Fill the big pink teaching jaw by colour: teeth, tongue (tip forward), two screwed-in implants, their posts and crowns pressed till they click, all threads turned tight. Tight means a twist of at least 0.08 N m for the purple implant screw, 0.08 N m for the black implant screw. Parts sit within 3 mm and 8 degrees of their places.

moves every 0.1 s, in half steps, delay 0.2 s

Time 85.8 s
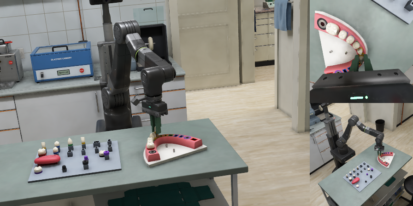C517 R486657643500600500437500578015e459562724

R499508502
R499508502
R499510502
R498510501
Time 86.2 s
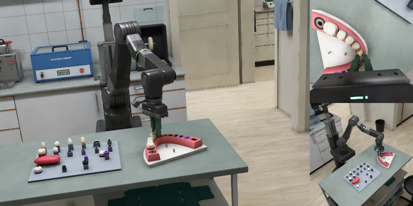C517 R486659643500600500437500578015e460563723

R498506501
R499502502
R499500502498500499510
hold
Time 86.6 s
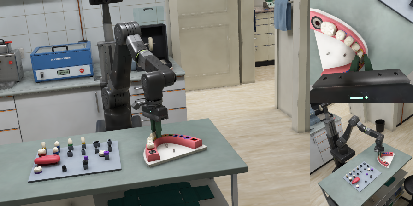C517 R486661643500600500437500578015e460563723

hold
hold
hold
hold
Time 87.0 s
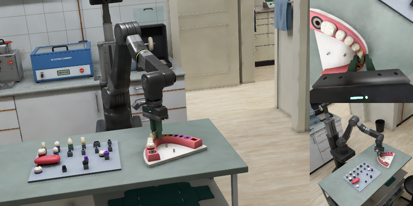C517 R486661643500600500437500578025e460563723

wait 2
R498482501
R498466501
R497452503
R491446503500502500507
R467456505500506500500
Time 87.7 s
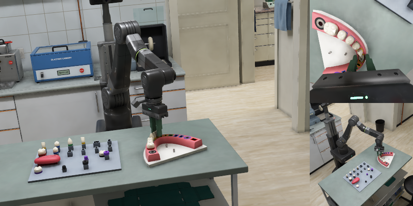C517 R485656643500600500437500578025e459561725

R440474505500510500500
R417486506500514500500
R402492508500518500500
R395496510500520500500
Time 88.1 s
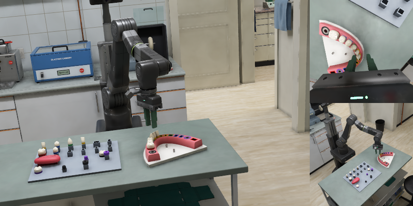C517 R476649644500600500441500581032e452558729

R395498510500520500500
R395498510500520500500
R395498510500520500500
R397498511499520502500
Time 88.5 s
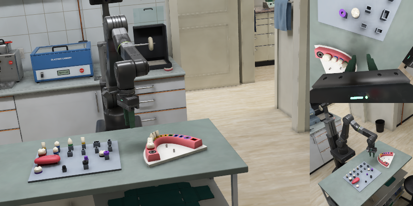C517 R454648645500600500454500589032e443555732

R397498511501520502500
R397500511502518501500
R397502509500518500500
R408506508499520502500
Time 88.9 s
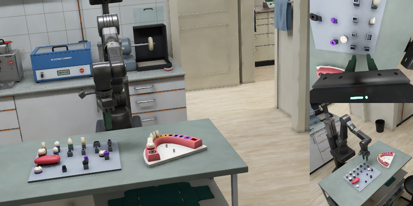C517 R431648647500600500468500595032e435554732

R422512508499520502500
R444520506499516502500
R463524505499510502500
R480522504500506500500
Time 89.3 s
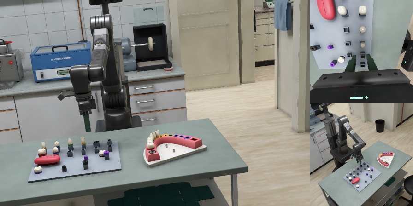C517 R411650649500600500482500598032e429554731

R491516502
R499508502
hold
hold
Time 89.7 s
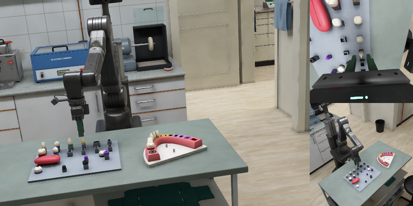C517 R407655649500600500486500599032e428555729

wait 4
R501498502
hold
hold
hold
R501510502
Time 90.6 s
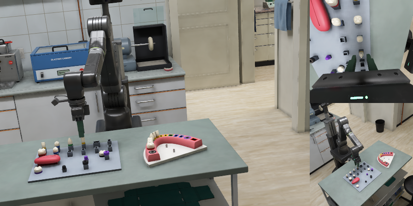C517 R408655649500600500486500599032e428555729

R503522503
R502532501
R501536502
R499528502
R499516502
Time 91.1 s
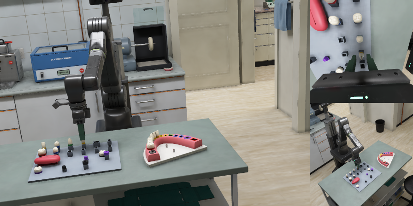C517 R408660649500600500486500599032e428556726

hold
hold
R501500502500500500468
hold
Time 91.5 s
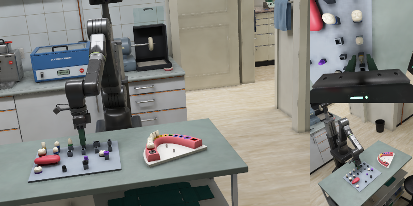C517 R408664649500600500486500599032e428557725

hold
hold
hold
hold
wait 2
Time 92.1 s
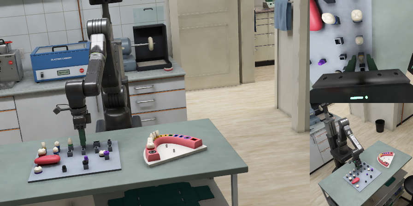C517 R408664649500600500486500599032e428557725

hold
hold
R499494502
R499480502
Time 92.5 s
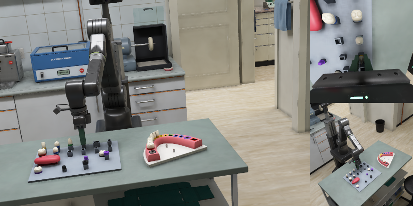C517 R408664649500600500486500599015e428557725

R501464502
R504440501
R508422500
R531424501500496500500
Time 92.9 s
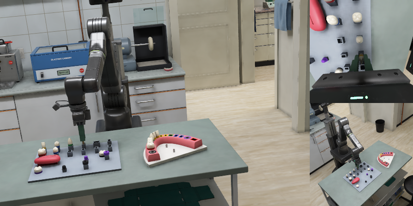C517 R408656649500600500486500599015e428555729

R559436499
R587458497500496500500
R601478497500494500500
R607492497500494500500
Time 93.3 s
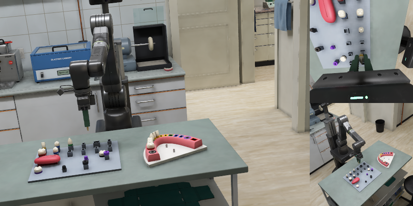C517 R420643648500600500484500599015e432553734

R609498498500494500500
R609500499500494500500
R607498499501494498500
R606498496499494498500
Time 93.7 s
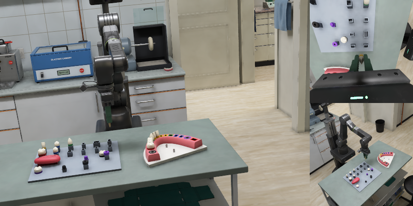C517 R444642647499600500479500598015e440553735

R607500497499494498500
R607500497500494500500
R606500496500494500500
R599502497
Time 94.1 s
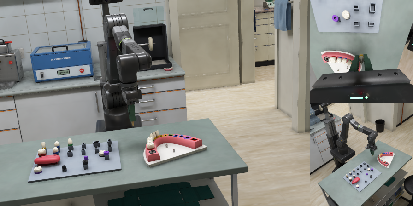C517 R468642646499600500474500597015e449555732

R588508499501496498500
R567520499
R542532500498498499500
R518540501
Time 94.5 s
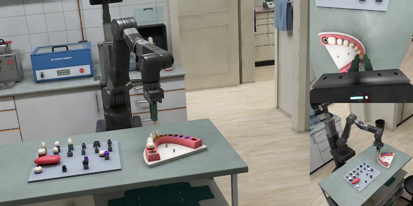C517 R488645646499600501471499596015e458559729

R504542501
R498532501
R498520501
R497508503
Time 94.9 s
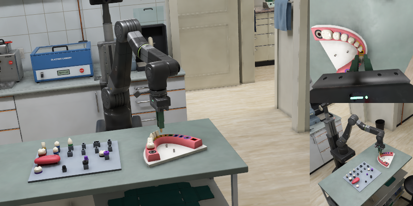C517 R490653645499600500471500596015e460561727

R499502502
hold
hold
R497498503
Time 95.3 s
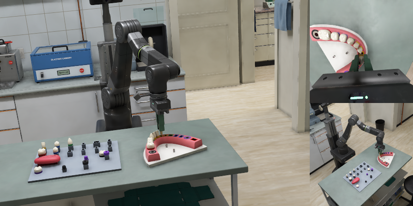C517 R490655645499600500471500596015e461561726

hold
R498500501
R498502501501498498500
R496504501
R498506501500498500500
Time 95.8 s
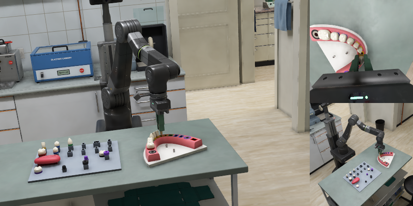C517 R490655645500600500471500596015e460561726

R499508502
R499508502
R498508501
R498508501
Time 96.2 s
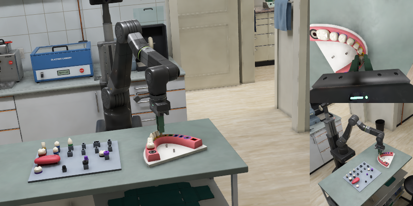C517 R490657645500600500470500595015e461562726

R498508501
R499510502
R499510502
R499508502
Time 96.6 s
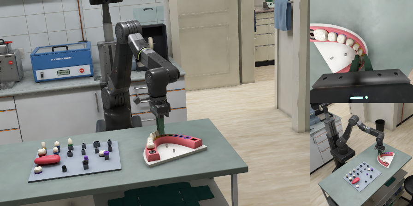C517 R490659645500600500470500595015e461562725

R498506501
hold
R499500502500500500510
hold
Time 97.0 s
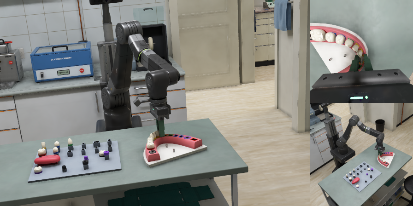C517 R490661645500600500470500595015e461563724

hold
hold
hold
hold
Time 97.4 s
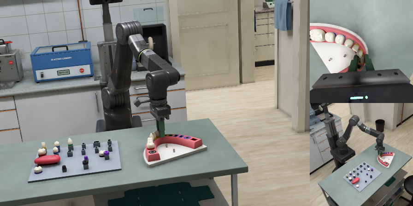C517 R490661645500600500470500595025e462563724

hold
hold
hold
R498498501
R496498501
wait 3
R497482503
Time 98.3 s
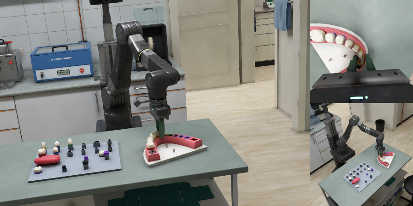C517 R490661645500600500470500595025e461563724

R497464503
R495448503
R487444500500502500507
R458458500
R429476499500502500500
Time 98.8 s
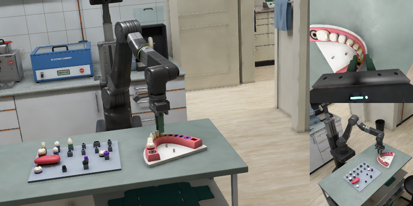C517 R489653646500600500470500595025e459560727

R406488501500504500500
R393494501500504500500
R387496499500504500500
R387498499500504500500
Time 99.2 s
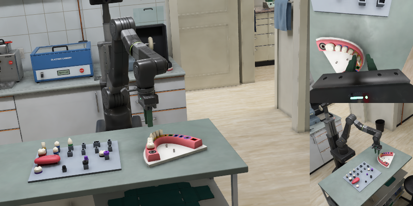C517 R473648645500600500472500596032e450557730

R389500500500504500500
R389500500499504502500
R389498500499504502500
R389498500500504500500
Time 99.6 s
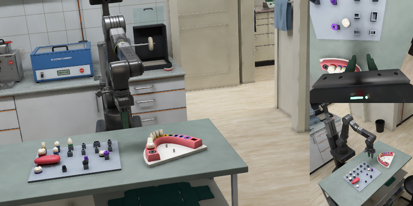C517 R448648645500600500475500597032e441555731

R389498500500504500500
R389498500499504502500
R389498500499504502500
R389498500499504502500
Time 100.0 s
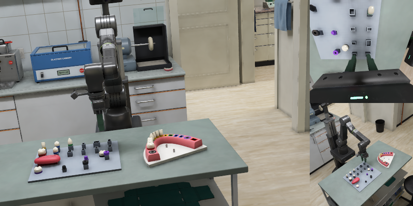C517 R423648644501600500478500598032e432555729

R389498500500504500500
R391500501500504500500
R391500501499504502500
R393500501499504502500
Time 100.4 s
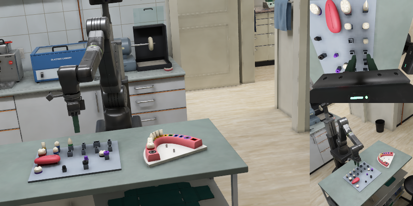C517 R399648644501600500481500598032e423557726

R399504501499504502500
R413512499499504502500
R435520501500504500500
R458524502500504500500
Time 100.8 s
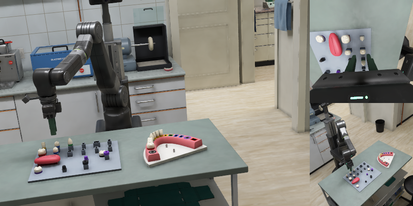C517 R376649643500600500484500599032e414561721

R479522502
R493516502
R499508502
hold
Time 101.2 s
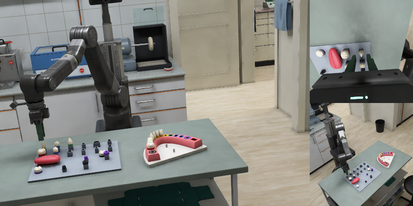C517 R367654643500600500486500599032e410563719

hold
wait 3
R506498502
hold
hold
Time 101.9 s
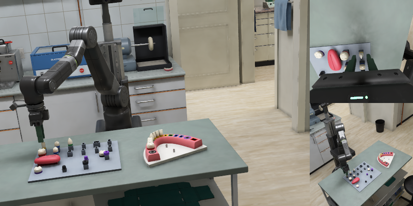C517 R367655643500600500486500599032e410563718

hold
R503510503
R504522501
R504532501
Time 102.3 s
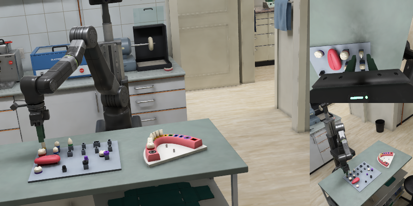C517 R368656643500600500486500599032e411563718

R503534503
R501526502
R501516502
R501508502
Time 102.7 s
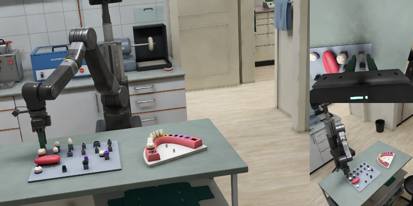C517 R368663643500600500486500599032e410565716

hold
hold
R501498502500500500468
hold
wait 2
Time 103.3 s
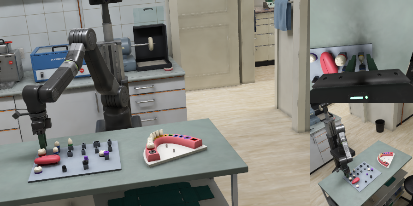C517 R368664643500600500486500599032e410565716

hold
hold
R502488501
R502474501
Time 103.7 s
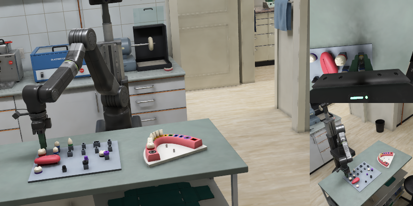C517 R368664643500600500486500599015e410565716

R504452501
R508428502
R524420503500502500500
R553426504
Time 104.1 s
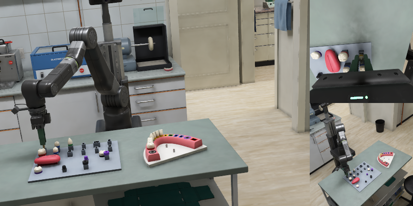C517 R368654643500600500486500599015e411563719

R580444503500504500500
R599468505500504500500
R605488505500504500500
R608496503500504500500
